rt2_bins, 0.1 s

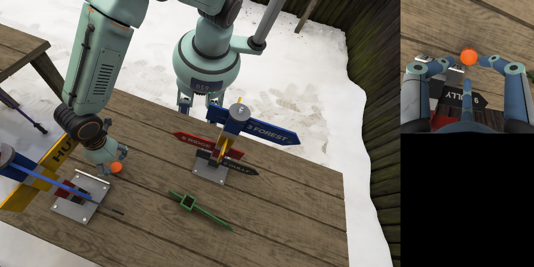R 443 -332 100, 0 -1 -100, 50 87 -1, 48, tips 0 -33 145, 28 16 145, -28 16 145. Base. Camera 674 -98 727, -51 10 -86, -1 99 13

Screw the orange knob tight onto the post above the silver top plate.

0 128 129 119 128 128 128 156 128 128 128 129 129 128 127 129 128 128 128 128
